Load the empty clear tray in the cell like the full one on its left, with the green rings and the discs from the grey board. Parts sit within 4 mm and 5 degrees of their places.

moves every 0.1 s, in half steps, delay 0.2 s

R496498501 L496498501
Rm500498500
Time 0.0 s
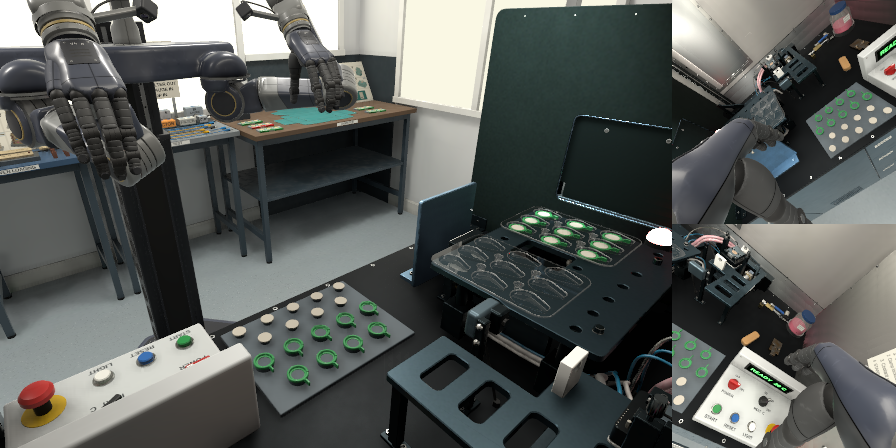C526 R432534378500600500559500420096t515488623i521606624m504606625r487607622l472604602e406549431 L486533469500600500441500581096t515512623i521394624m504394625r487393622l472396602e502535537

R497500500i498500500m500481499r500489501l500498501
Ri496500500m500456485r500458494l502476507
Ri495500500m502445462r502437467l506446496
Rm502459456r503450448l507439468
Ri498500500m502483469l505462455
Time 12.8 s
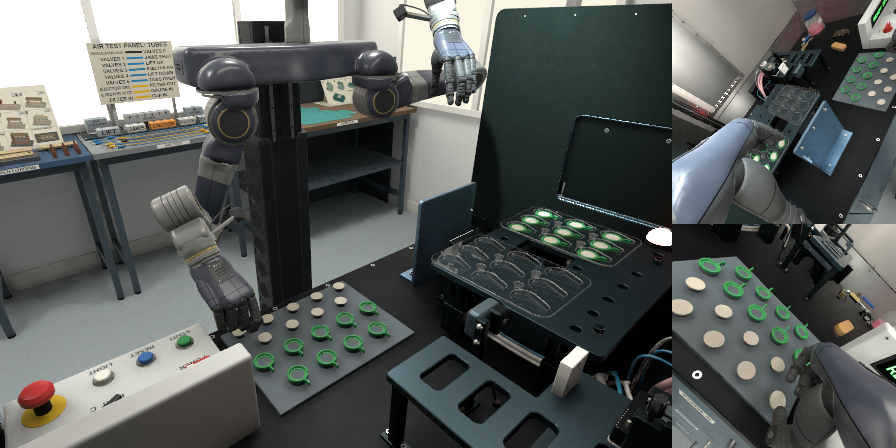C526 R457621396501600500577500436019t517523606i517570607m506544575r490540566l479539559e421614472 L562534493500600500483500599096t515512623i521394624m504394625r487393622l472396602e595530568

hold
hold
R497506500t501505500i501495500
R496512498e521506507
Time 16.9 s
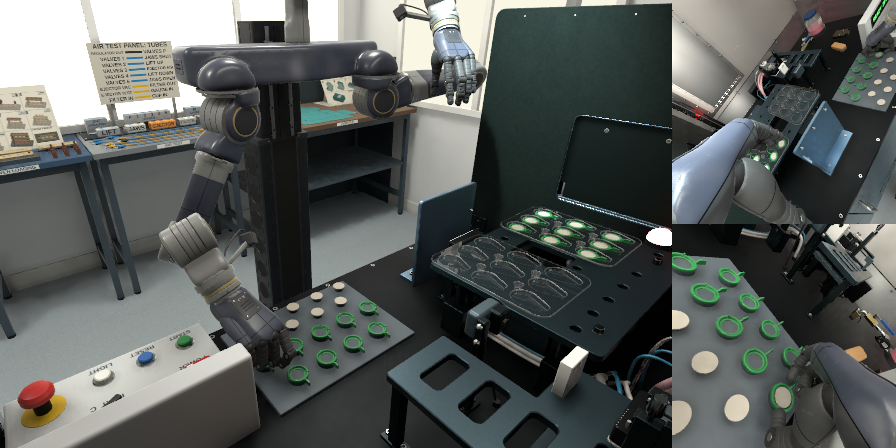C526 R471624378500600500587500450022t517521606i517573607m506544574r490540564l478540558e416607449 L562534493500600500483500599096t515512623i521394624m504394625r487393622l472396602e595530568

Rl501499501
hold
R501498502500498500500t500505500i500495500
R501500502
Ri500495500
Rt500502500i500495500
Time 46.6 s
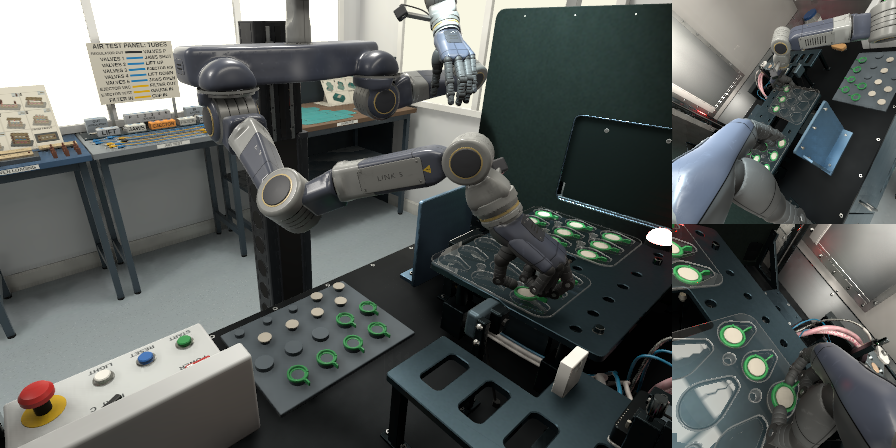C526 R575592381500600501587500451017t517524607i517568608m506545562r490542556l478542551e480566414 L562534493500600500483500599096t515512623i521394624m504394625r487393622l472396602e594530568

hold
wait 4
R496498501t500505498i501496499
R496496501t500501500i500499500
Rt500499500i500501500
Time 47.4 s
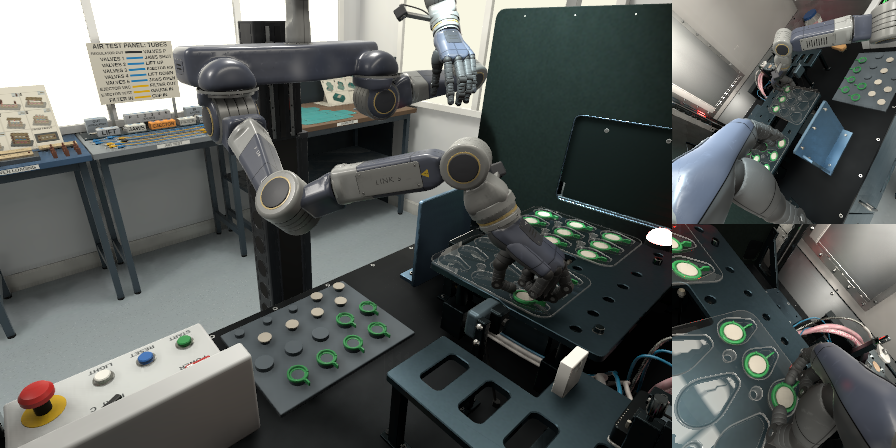C526 R575593380501600500587499451017t517524607i517568608m506545562r490542556l478542551e480567414 L562534493500600500483500599096t515512623i521394624m504394625r487393622l472396602e594530568

R497496500t500497500i500502500
R496488501
R492476503t500499500i500502500m500499505r500498503l500500502
R474468513t500501500m500498507r500498506l501498505e483494488
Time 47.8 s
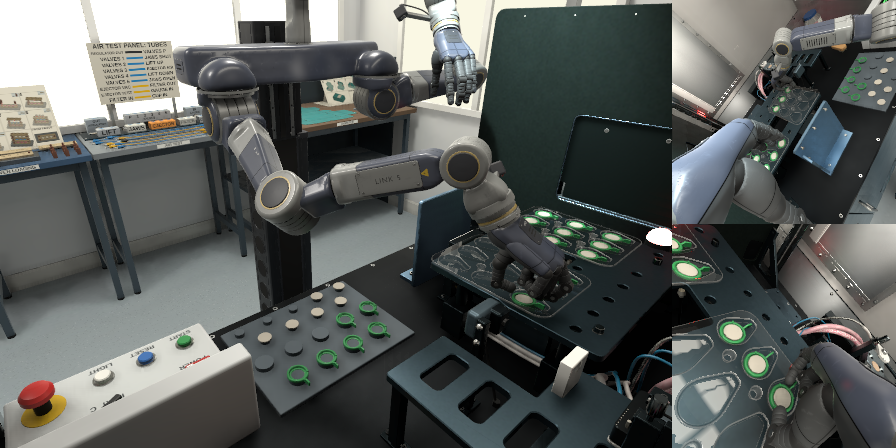C526 R574592380501600500587500451020t517523607i517569608m506545562r490542556l478542551e480566414 L562534493500600500483500599096t515512623i521394624m504394625r487393622l472396602e594530568

R451466526m500498507r500498506l500499503
R426478538m500500506r500500503l501498505
R409490547501500502500m500500505r500500502
R403496551t500500499r500500502
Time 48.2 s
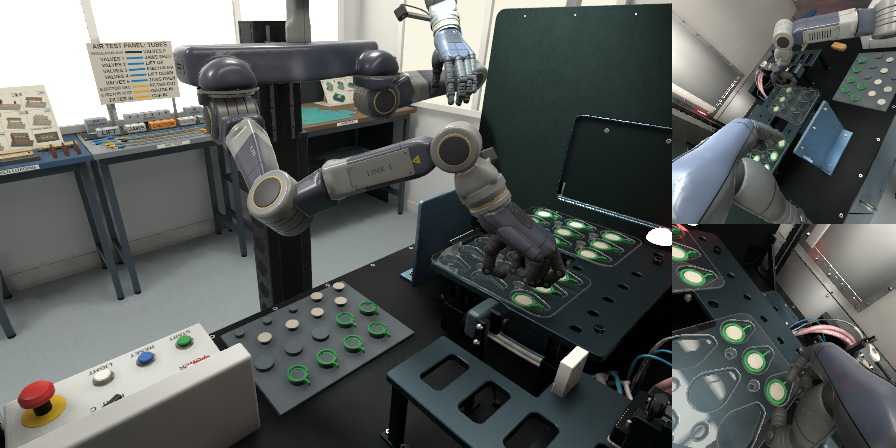C526 R567586384501600500587499451019t517523607i517571608m506543570r490540562l478541555e472569411 L562534493500600500483500599096t515512623i521394624m504394625r487393622l472396602e594530568

R403498551501502502500r500500502l500500502e432540498
R403500551r500500502
R404500553501504502500r500500502l500500501
R404508553501506502500
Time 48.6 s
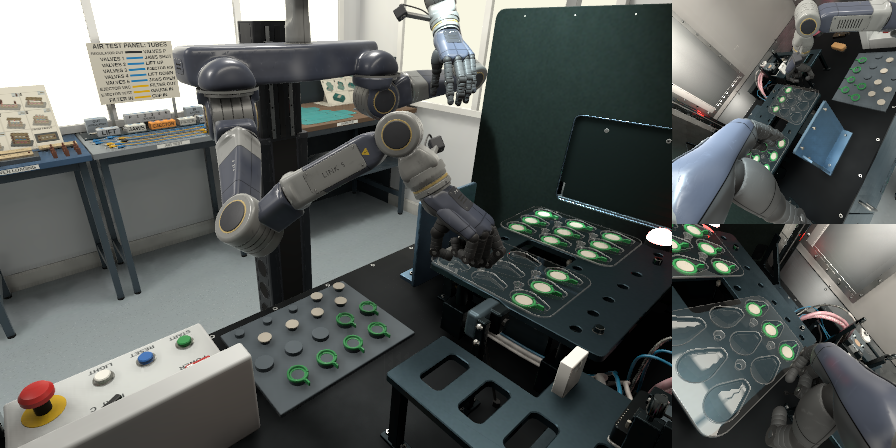C526 R547585394501600499587499450019t517523606i517571608m506543574r490540564l479539559e457579411 L562534493500600500483500599096t515512623i521394624m504394625r487393622l472396602e594530568

R405516550501506502500
R408530548502508503500e436550533
R411542545502508503500e436554545
R416554542501508502500e436562564
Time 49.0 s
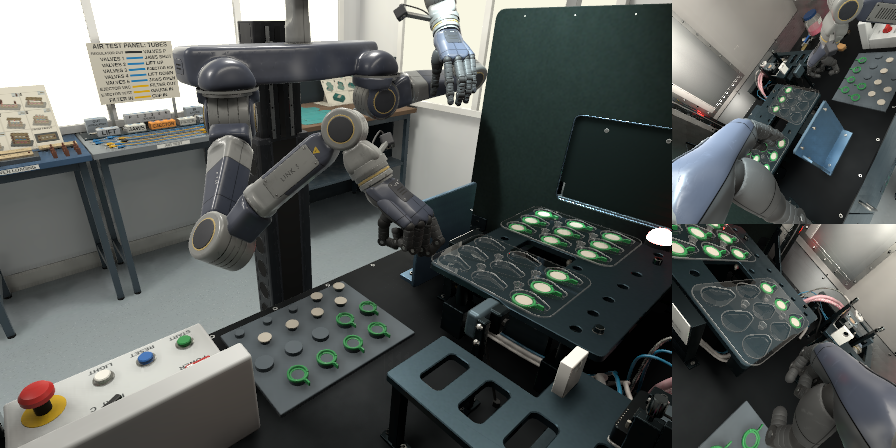C526 R529587404501600499585498447019t517523606i517571608m506543574r490540566l479539559e447587414 L562534493500600500483500599096t515512623i521394624m504394625r487393622l472396602e595530568

R419560539501508502500e437568581
R420562541501508502500e441568603
R424560540501508502500e452566623
R444546529
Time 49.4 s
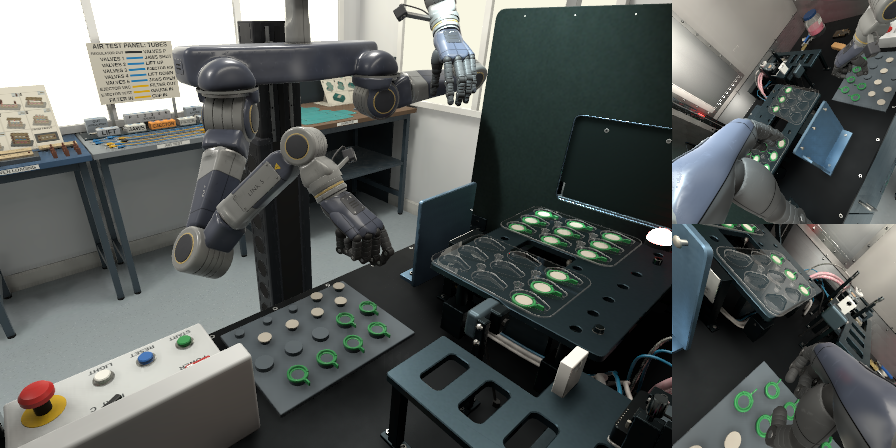C526 R508599414501600500581499441019t517523606i517571608m506543574r490540566l479539559e429604434 L562534493500600500483500599096t515512623i521394624m504394625r487393622l472396602e595530568

R464532519501502502500
R473528514500502503500 L500500500
R473528514
R470526516501502502500e550528618
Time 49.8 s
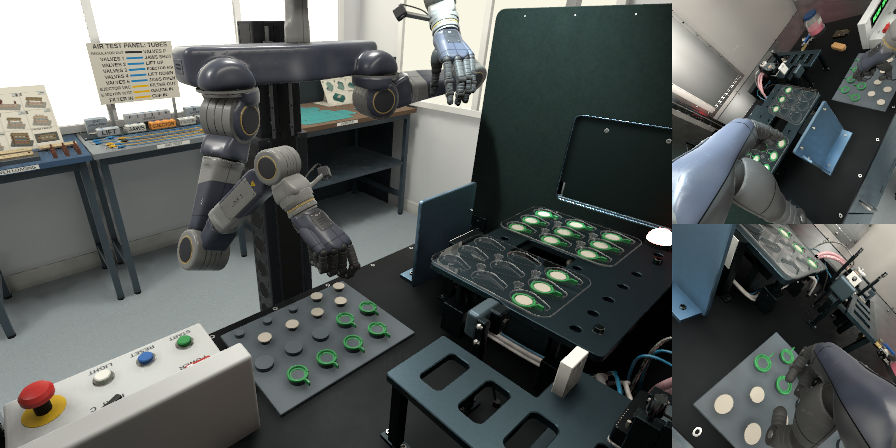C526 R498609419501600500579500438019t517523606i517571608m506543574r490540566l479539559e426613456 L562534493500600500483500599096t515512623i521394624m504394625r487393622l472396602e595530568

R479518509499502498500e604522634
R488516504499502498500e640502634
R491524507e620482609
R491526507e578476579
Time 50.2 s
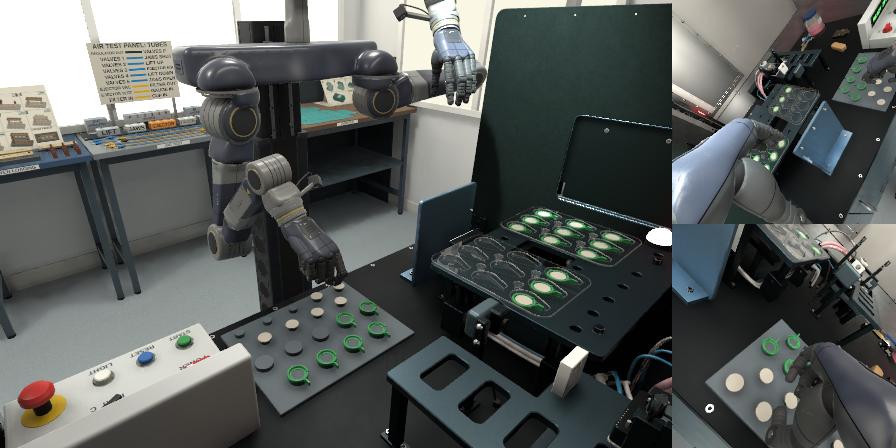C526 R493613421502600500578498437019t517523606i517571608m506543574r490540566l479539559e446617484 L562534493500600500483500599096t515512623i521394624m504394625r487393622l472396602e595530568

R488526507500502503500
R488524504
R492522503
R497520502
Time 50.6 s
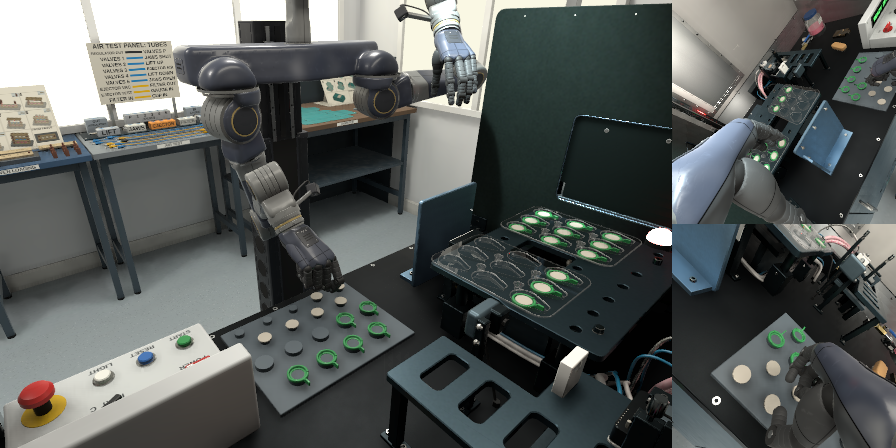C526 R491619422500600500577500436019t517523606i517571608m506543574r490540566l479539559e458612498 L562534493500600500483500599096t515512623i521394624m504394625r487393622l472396602e595530568

R498514501
hold
hold
hold
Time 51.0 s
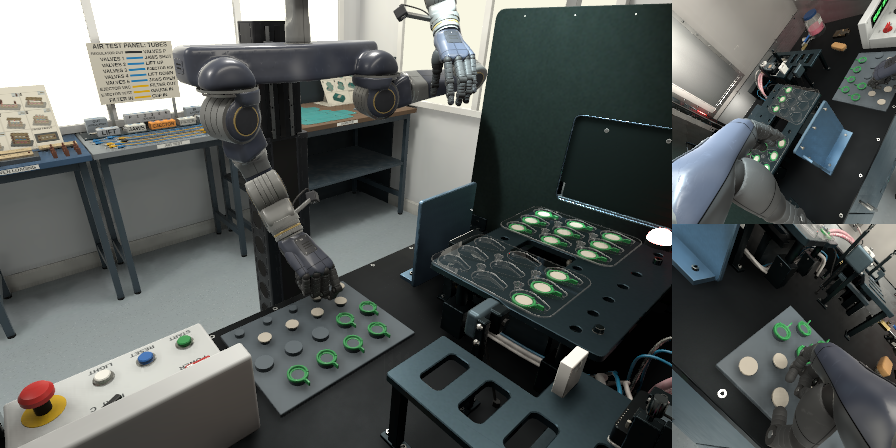C526 R491623423500600500577500436019t517523606i517571608m506543574r490540566l479539559e460610502 L562534493500600500483500599096t515512623i521394624m504394625r487393622l472396602e595530568

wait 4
R498506501t500505500i500494499
R498512501
R498510501
R498504501i500495500
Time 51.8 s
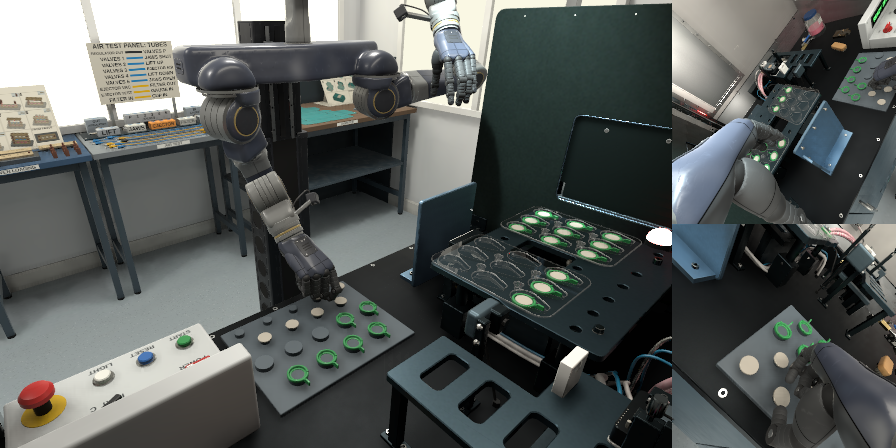C526 R491624423500600500577500436013t517526606i517566608m506543574r490540566l479539559e460610503 L562534493500600500483500599096t515512623i521394624m504394625r487393622l472396602e595530568

Rt500501500
Rt501502500i501495500
Rt500500499i500499499
R497498500t500503498i500497498m500500497r500500497l500500498
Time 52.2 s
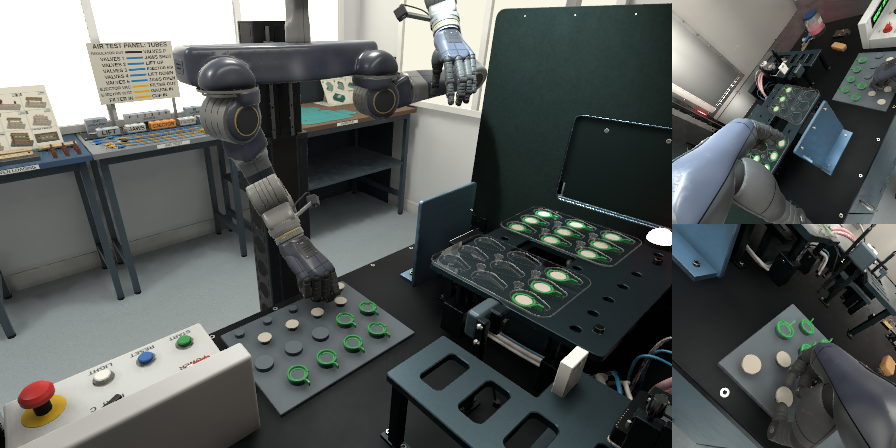C526 R491624423500600500577500436011t517527607i518563608m506543574r490540566l479539559e460610504 L562534493500600500483500599096t515512623i521394624m504394625r487393622l472396602e595530568

R499492498500498500500l501500497
R502484496500496500500t500504499i501495499m500500497r500500497
R509482485502494499500i501495498m500500497r500500497l501501498
R517482474500492497500m500500497r500500497l500500498e453532418
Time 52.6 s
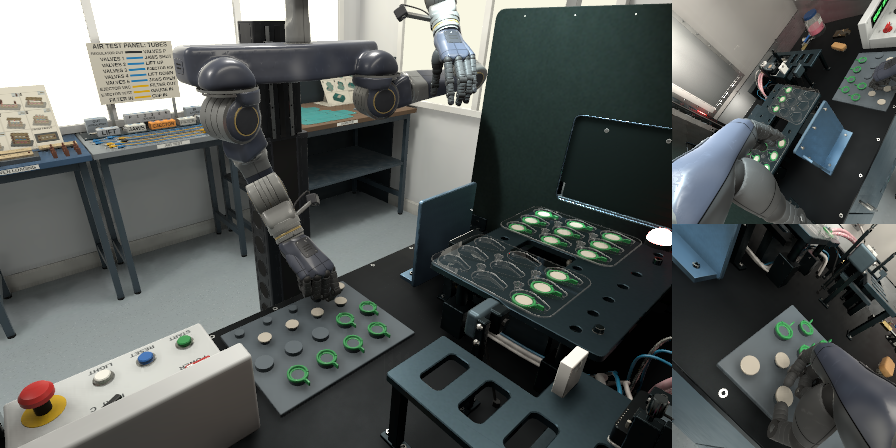C526 R491623422500600500578500437010t517529606i518564608m506543571r490540563l479539557e459611501 L562534493500600500483500599096t515512623i521394624m504394625r487393622l472396602e595530568

R521486468499490498500m500500497r500500497l500500498
R517494474500490500500m500500497r500501497l500500498e366520376
R514500479500492500500e352496368
R515498478502494499500m500501498l500501498e397482390
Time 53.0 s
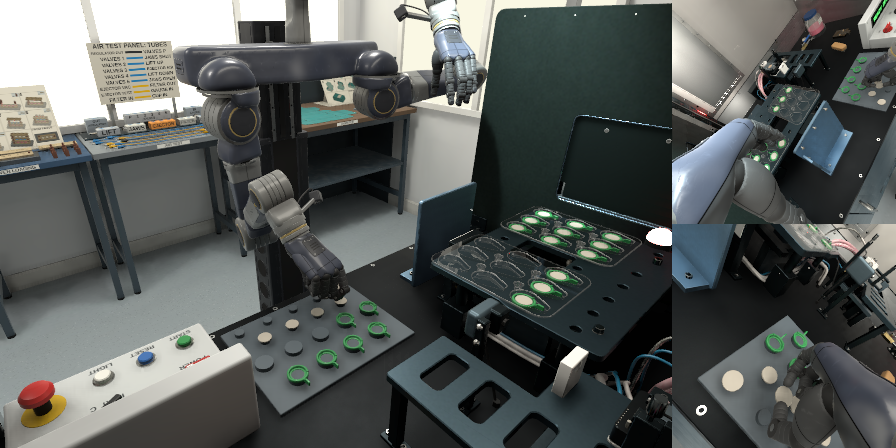C526 R496620417500600500582500442010t517528607i518563608m506544567r490540559l479540554e440617478 L562534493500600500483500599096t515512623i521394624m504394625r487393622l472396602e595530568

R518498478500494497500e451480422
R521496478500494497500m500501499r499501499l500501499
R520498477499494498500
R525502467499492498500
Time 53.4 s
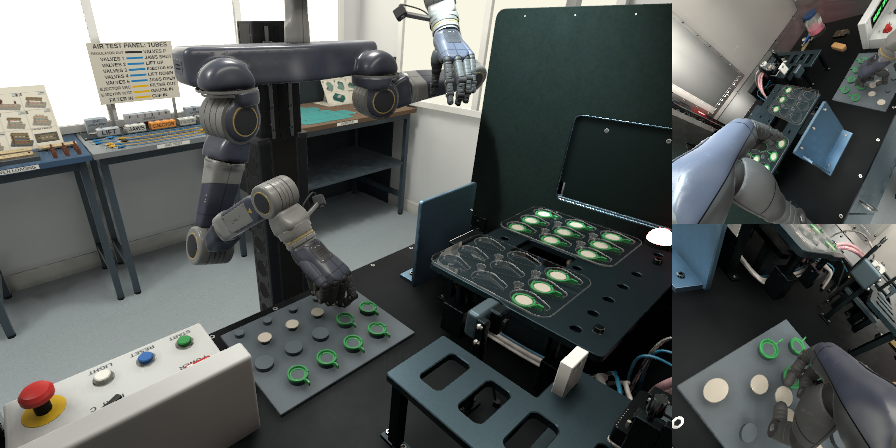C526 R499620412500600501584501446010t517529607i518563608m506545565r490541558l478541553e425614459 L562534493500600500483500599096t515512623i521394624m504394625r487393622l472396602e595530568

R530506461499490498500
R520510471499492498500
R507510489499494498500
R500506500
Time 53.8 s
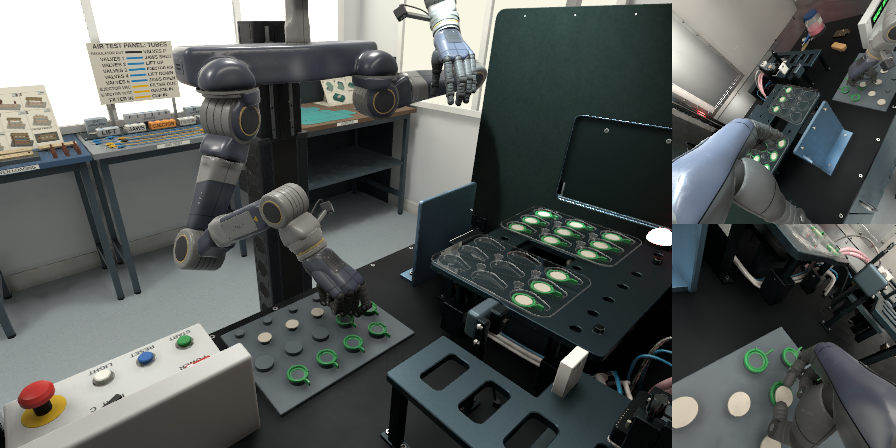C526 R505622405500600500588500452010t517529607i518564608m506545565r490542558l478541552e424610448 L562534493500600500483500599096t515512623i521394624m504394625r487393622l472396602e595530568

hold
hold
hold
Rt500502498i501496498
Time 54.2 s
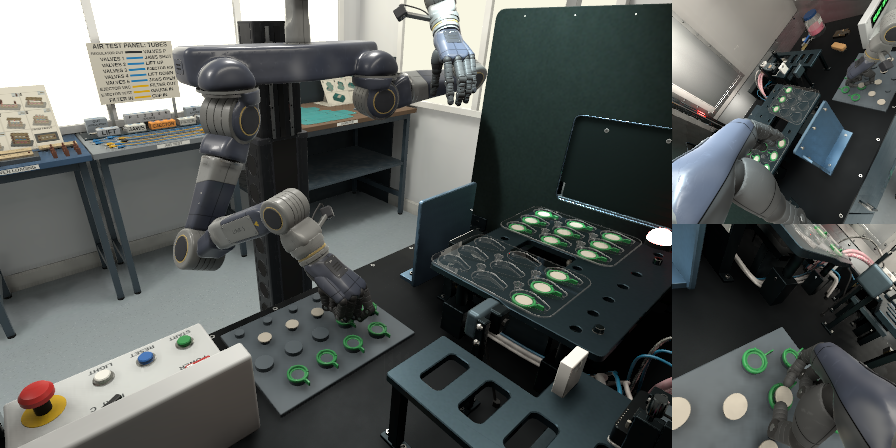C526 R505622405500600500588500453011t517528607i518564608m506545565r490542558l478541552e424610449 L562534493500600500483500599096t515512623i521394624m504394625r487393622l472396602e595530568

Rt500501500i500499500
Rt500499500i500501500
Rt500497500i500502500
Rt499496500i499504500
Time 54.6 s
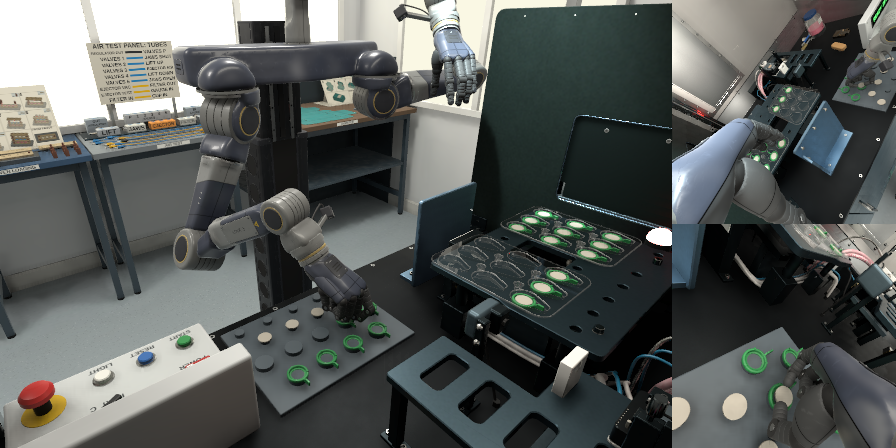C526 R505623404500600500588500453011t518528607i518564608m506545565r490542558l478541552e424610449 L562534493500600500483500599096t515512623i521394624m504394625r487393622l472396602e595530568

Rt499493501i499509500m500499504r500499503l500500502
Rt499495500m500500506r501497503l500500503
Rt500497499m500500506r500499506l500500503
Ri500501499m500500505r500500504l501498504
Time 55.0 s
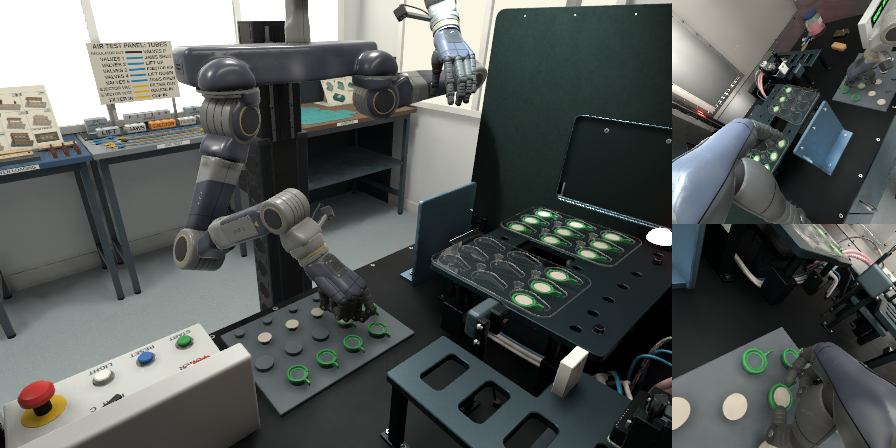C526 R505622404500600500588500453021t517522608i517572608m506544568r490540560l478541554e424610449 L562534493500600500483500599096t515512623i521394624m504394625r487393622l472396602e595530568

Rr500501503
Rm500499502r500500502l501499503
R500504503500502500500r500500502
R500508503m500500501
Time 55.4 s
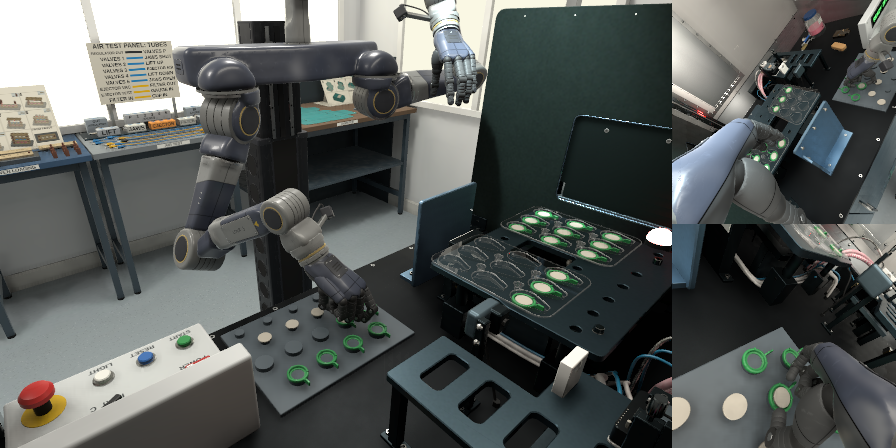C526 R505622404500600500588500453022t517521606i517573607m506544573r490540564l479539558e424610449 L562534493500600500483500599096t515512623i521394624m504394625r487393622l472396602e595530568

hold
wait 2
R498502501t500505500i500495500
R498502504
hold
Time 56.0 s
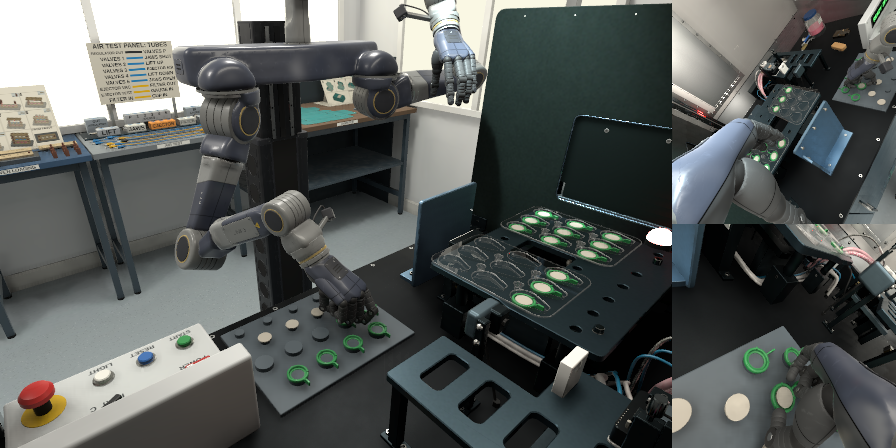C526 R505624405500600500588500452022t517521606i517573607m506544574r490540566l479539559e424611450 L562534493500600500483500599096t515512623i521394624m504394625r487393622l472396602e595530568

Rt500502500i500495500
Rt500499499i500498499
Rt500502499i501496499m500500497r500500498l500500498
R498490501t500505498i501495498r500500497
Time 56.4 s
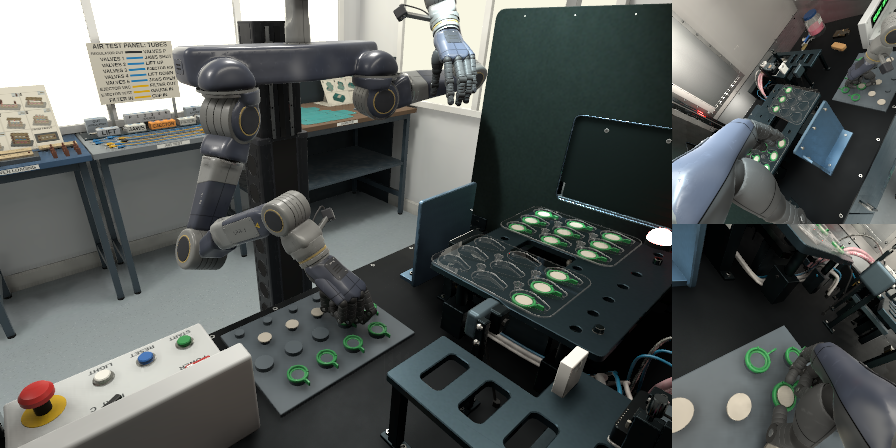C526 R505624405500600500588500452017t517524607i517568608m506544574r490540566l479539559e424611451 L562534493500600500483500599096t515512623i521394624m504394625r487393622l472396602e595530568

R500476500m500500497l501500497
R507454499t501507498i501493498m500500497r500500497
R517436499m500500497r500500497l501501498
R534420501m500500497l500500498e520450403
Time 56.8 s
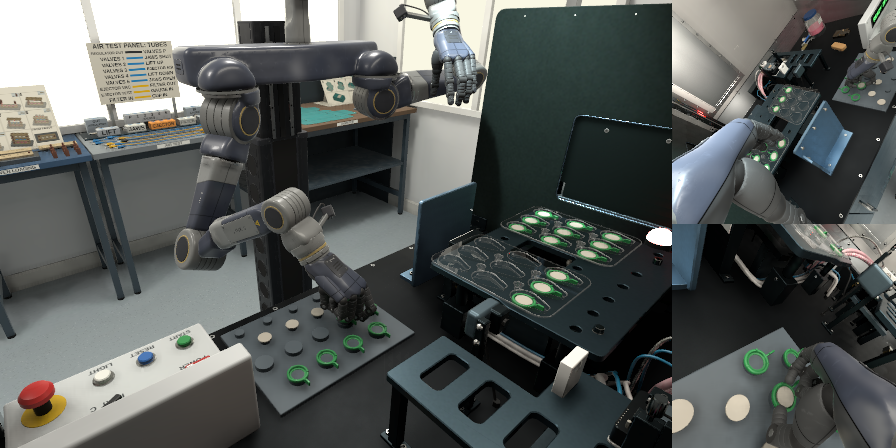C526 R506620405500600500588500452016t517524607i517568608m506544571r490540563l479540557e424609445 L562534493500600500483500599096t515512623i521394624m504394625r487393622l472396602e595530568

R550410501i501493497m500500497r500500497l500500498e537436392
R561408503e556430397
R567410503m500500497r500501497l500501498
R575420504
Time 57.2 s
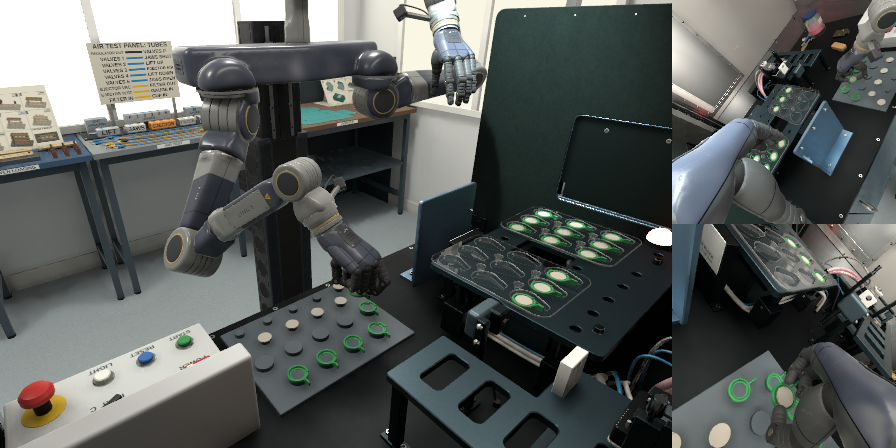C526 R514603405500600500588500452016t518524607i517568608m506544567r490540560l479540554e432596424 L562534493500600500483500599096t515512623i521394624m504394625r487393622l472396602e595530568

R585434507500502500500t500507497m500500497l500501498
R596456508
R601476509m500501498r500501499l500501499
R606492511e581460492
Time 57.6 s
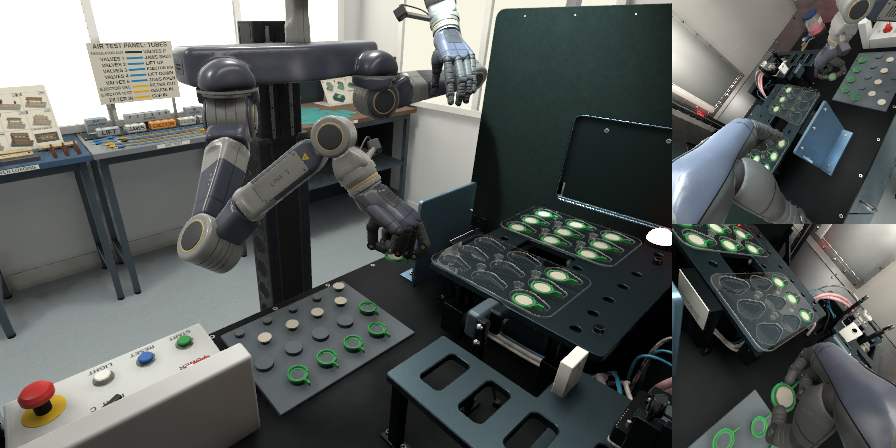C526 R532587406499600500587500451016t518524607i517568608m507544564r490541557l478541552e451582412 L562534493500600500483500599096t515512623i521394624m504394625r487393622l472396602e595530568

R607498509e580462501
R609502508r499501499e579466509
R607504509e579466516
R606504508e580464523
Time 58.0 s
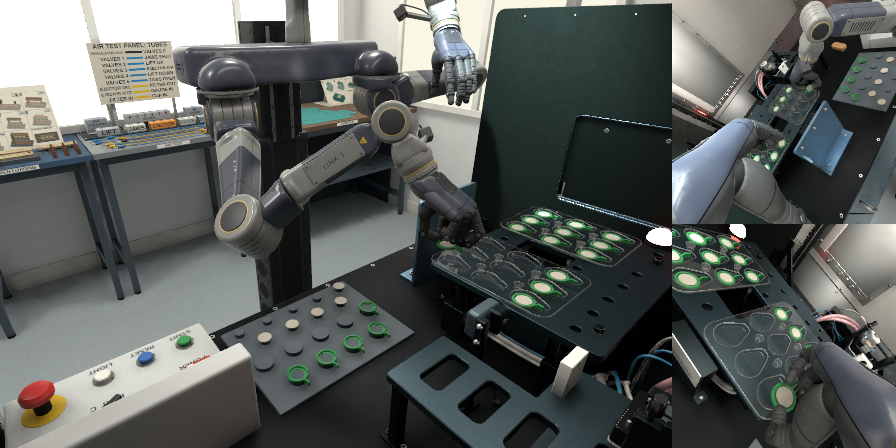C526 R556585408499600500587501451017t518524607i517568608m506545562r490542557l478542551e469573412 L562534493500600500483500599096t515512623i521394624m504394625r487393622l472396602e595530568

R602508506e576466529
R583520505
R557532504
R526532500
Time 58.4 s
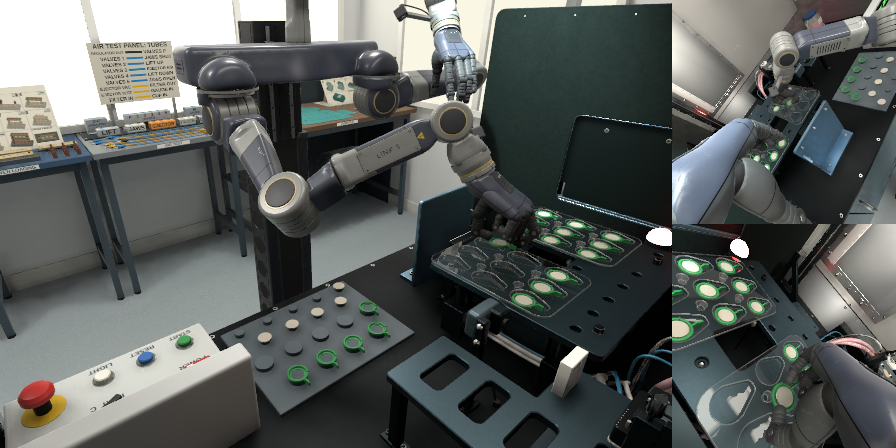C526 R579586411499600501587501451017t518524607i517568608m506545562r490542556l478542551e486566418 L562534493500600500483500599096t515512623i521394624m504394625r487393622l472396602e594530568

R503526498
R496514498
hold
hold
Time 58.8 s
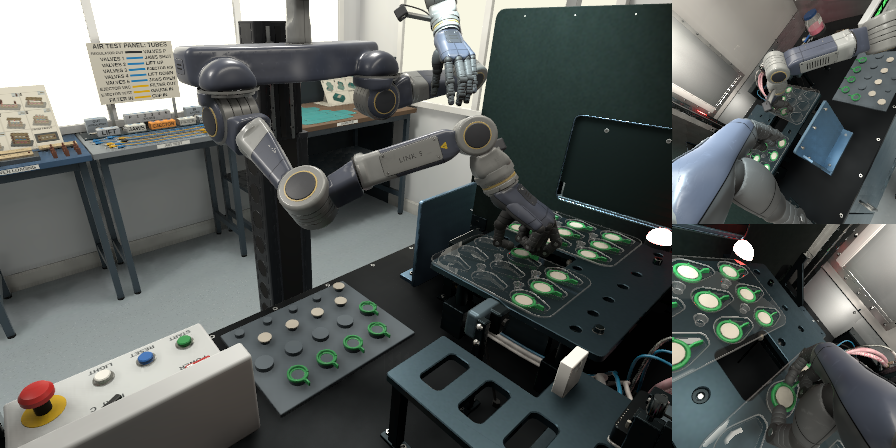C526 R585592411499600500587501451017t518524607i517568608m506545562r490542556l478542551e488567420 L562534493500600500483500599096t515512623i521394624m504394625r487393622l472396602e595530568

hold
R497500500t500503499i501496499
Rt499500500i500499500
R496500498t500498500i500502500
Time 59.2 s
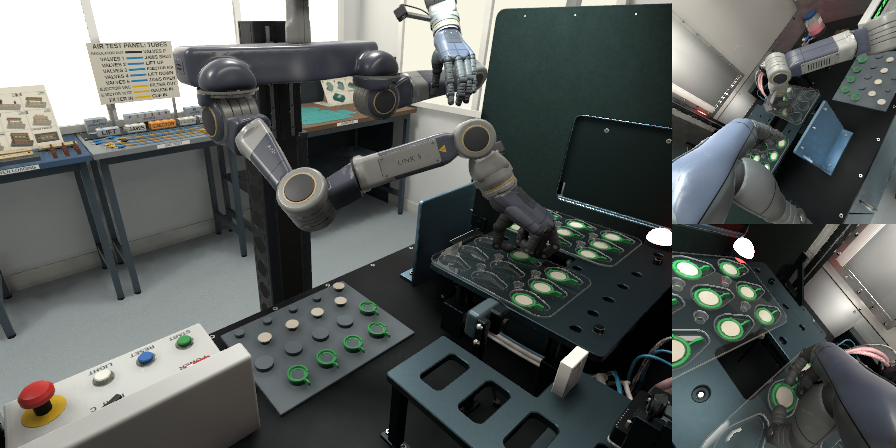C526 R585593411500600500587500451017t518524607i517568608m506545562r490542556l478542551e488568420 L562534493500600500483500599096t515512623i521394624m504394625r487393622l472396602e594530568

Rt500497500
R496488501t500498500i499503500m500500501r500500501l500500501
R491476502t500500499m500499505r500500503l501498503
R470468498m500499506r500499504l500499503
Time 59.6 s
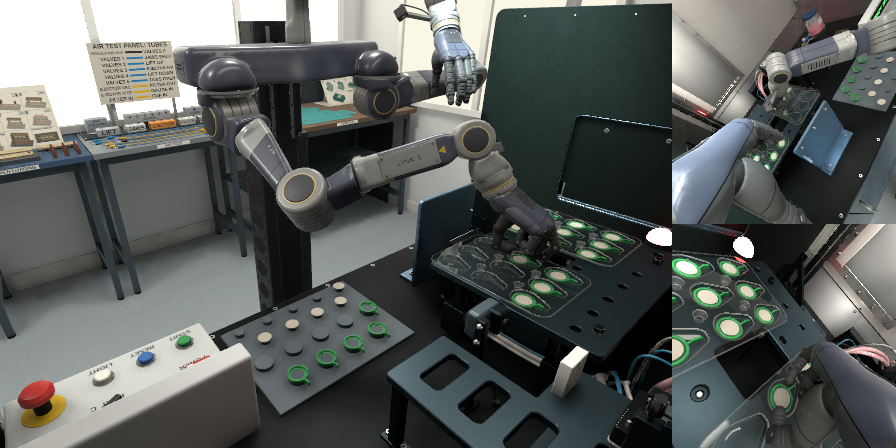C526 R585593411500600500587500451019t517523607i517569608m506545562r490542556l478542551e487568420 L562534493500600500483500599096t515512623i521394624m504394625r487393622l472396602e594530568

R445466495m500500506r500498507l501498505
R418476493m500500506r500500504l500499503
R400490493m500500505r500500503l500500503e428528470
R391496492i500500499m500499504r500500502l500500502e418532473
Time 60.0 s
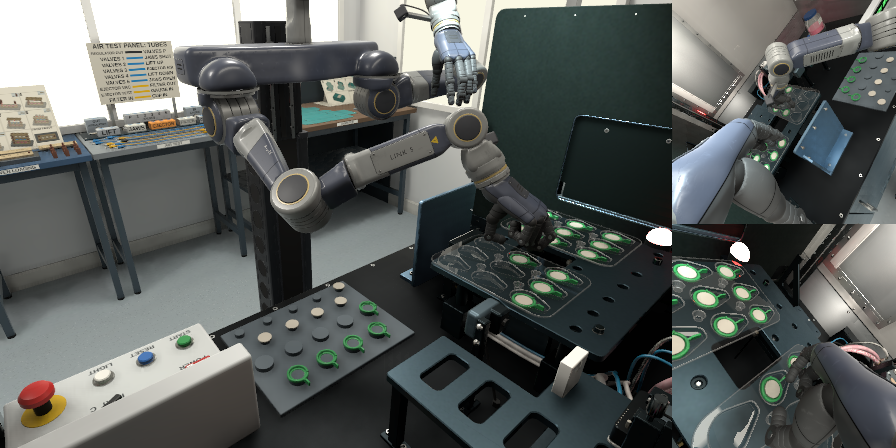C526 R577586410500600500587500451020t517523606i517571608m506544569r490540562l478540556e481569415 L562534493500600500483500599096t515512623i521394624m504394625r487393622l472396602e595530568

R391498492501502502500r500500502e419534482
R391498492501504502500r500500502e423534490
R391498492501504502500l501500501e422534495
R392502496501506502500r500499501e424534501
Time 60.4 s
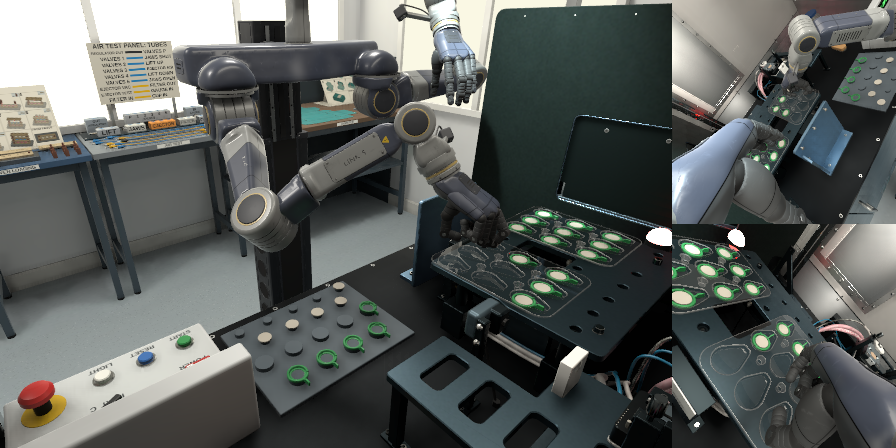C526 R554585408501600500587499450019t517523606i517571607m506543574r490541565l478540558e463577411 L562534493500600500483500599096t515512623i521394624m504394625r487393622l472396602e595530568

R393510503501506502500e423538510
R398524517501508502500
R407538531501508502500
R421552545500508503500
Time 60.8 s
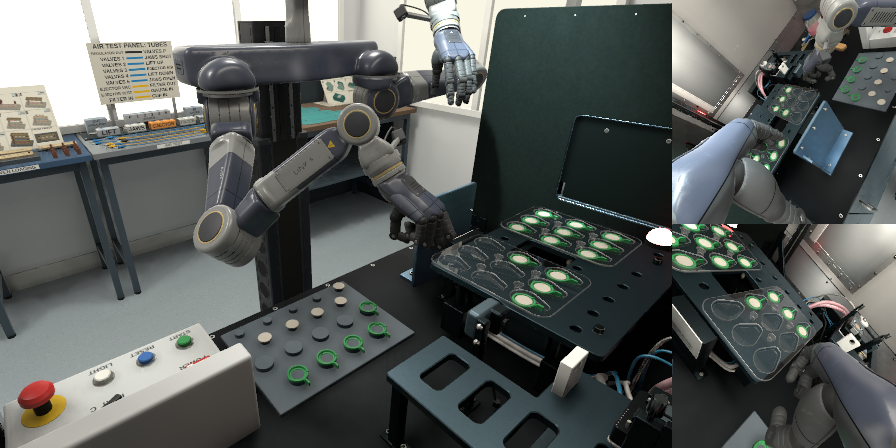C526 R532587408501600500584499446019t517523606i517571607m506543574r490540566l479540559e446586413 L562534493500600500483500599096t515512623i521394624m504394625r487393622l472396602e595530568

R432562556500508503500
R439566561501508502500e446564576
R443566560501508502500e446562589
R453560553501506502500e455556597
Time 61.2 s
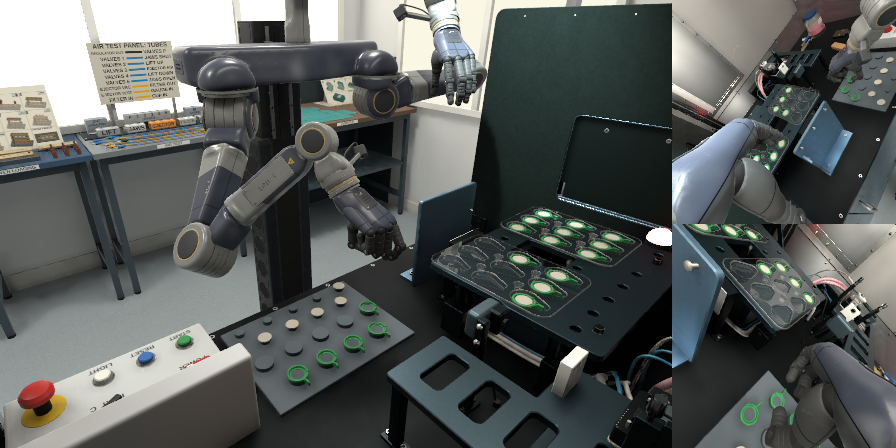C526 R515599418501600500581499441019t517523606i517571607m506543574r490540566l479540559e433600428 L562534493500600500483500599096t515512623i521394624m504394625r487393622l472396602e595530568

R459554545501504502500e461546602
R464552539500504500500e460534601
R474556528500504500500e452516581
R482556519e444494542
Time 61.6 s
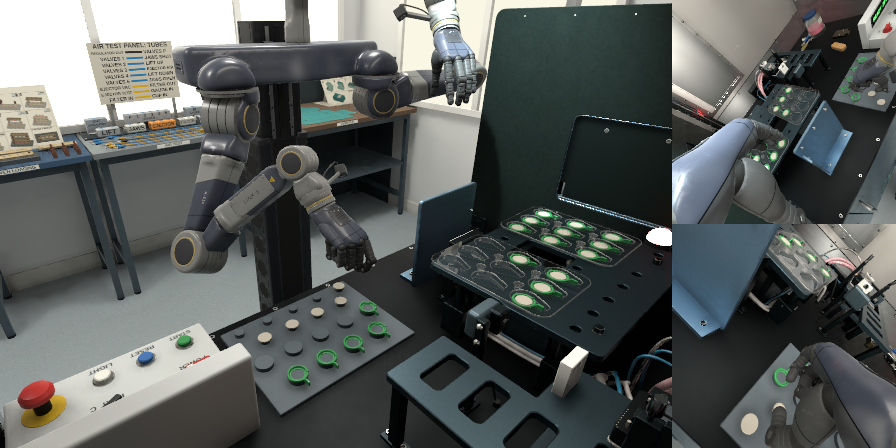C526 R505611428500600500578500438019t517523606i517571607m506543574r490540566l479540559e423611450 L562534493500600500483500599096t515512623i521394624m504394625r487393622l472396602e595530568

R490544510501502502500e454484513
R494528505e474488500
R497514502500500500500e489494499
R498504501e497500500
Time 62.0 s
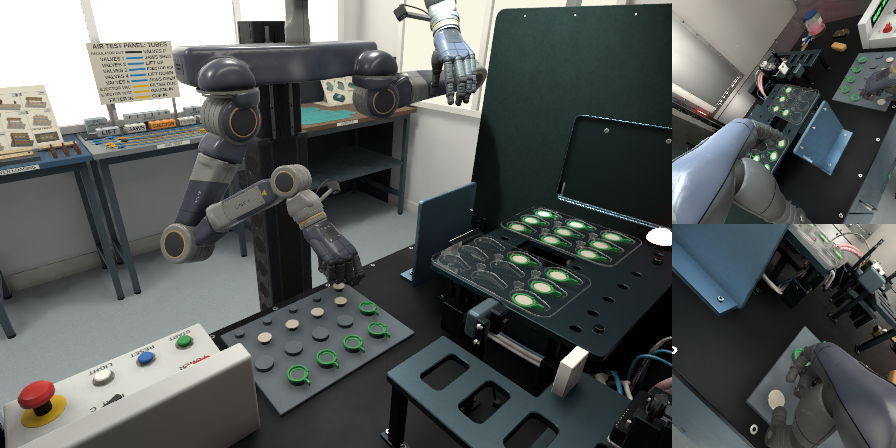C526 R502622432500600500577500436019t517523606i517571607m506543574r490540566l479540559e413609455 L562534493500600500483500599096t515512623i521394624m504394625r487393622l472396602e595530568

Re502500499
hold
R498500501t500505500i501495500
R498506501
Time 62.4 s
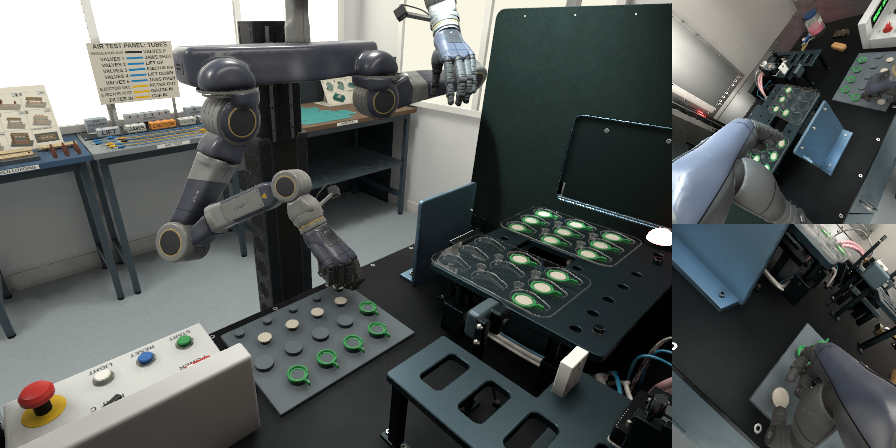C526 R502623432500600500577500436019t517523606i517571607m506543574r490540566l479540559e413609455 L562534493500600500483500599096t515512623i521394624m504394625r487393622l472396602e595530568

R500512503
Rt500502500i500496500
Ri500496500
R496500501t500502500i500496500
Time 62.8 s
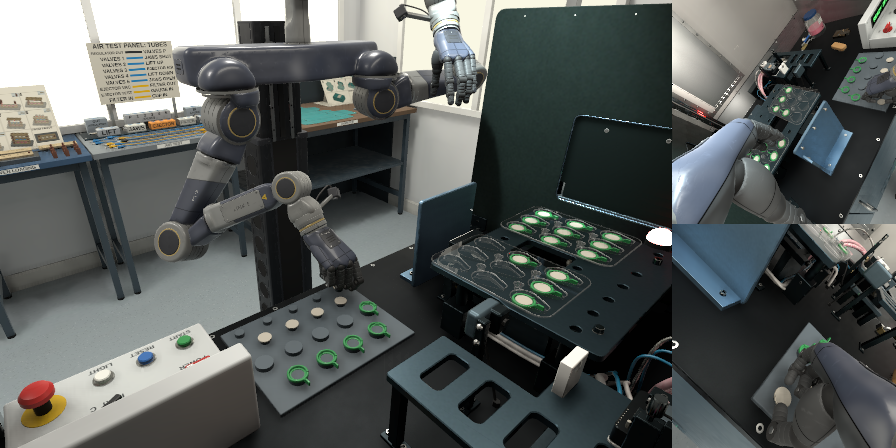C526 R502624432500600500577500436012t517527606i518566607m506543574r490540566l479540559e412608455 L562534493500600500483500599096t515512623i521394624m504394625r487393622l472396602e595530568

Rt500501500i500500501
R498500501t500501499i500498499m500500499r500500499
R500498500t500503498i500497498m500500497r500500497l500500497
R500490500500498500500
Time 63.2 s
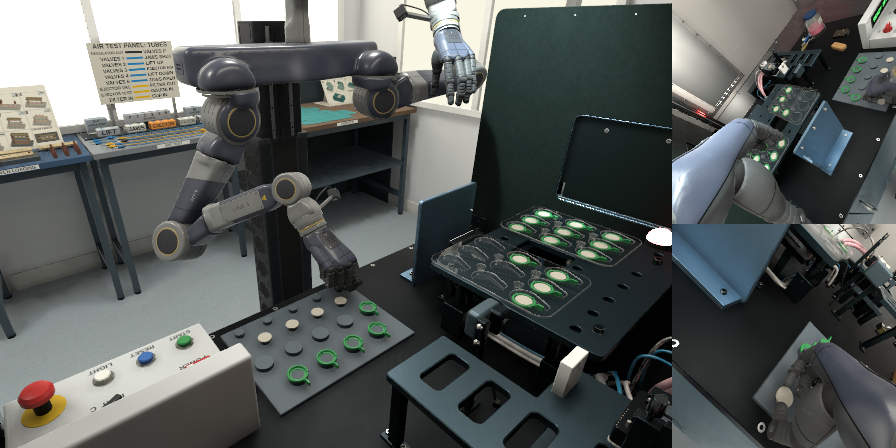C526 R502624432500600500577500436010t517528607i518564608m507543574r490540566l479540559e411608455 L562534493500600500483500599096t515512623i521394624m504394625r487393622l472396602e595530568

R503482495500496500500t500504499i501495498m500500497r500500497
R517478476500494500500t500503499m500500497r500500497l501501498
R530482458500490500500m500500497l501501498
R542492446500488500500m500500497r500500497l500501498
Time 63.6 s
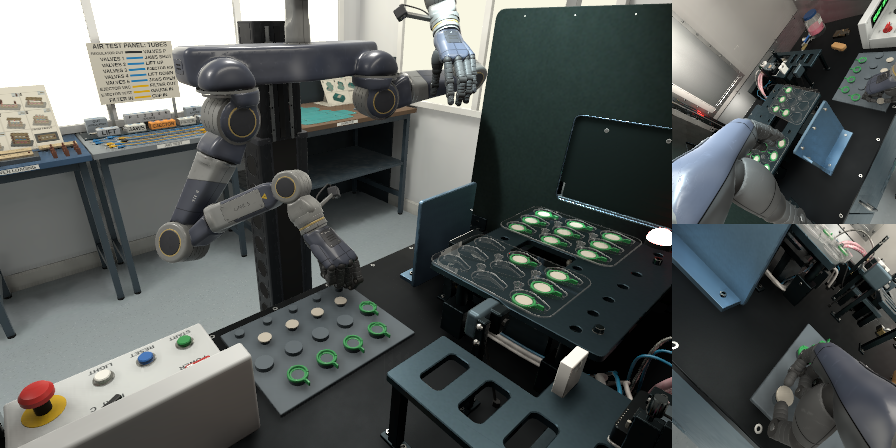C526 R503622431500600500578500437010t517529607i518564608m507543570r490540562l479540556e417610455 L562534493500600500483500599096t515512623i521394624m504394625r487393622l472396602e595530568

R547498440500488500500
R544500440499490498500m500500497r500501498l500500498
R534504450498492497500
R519508472498494497500
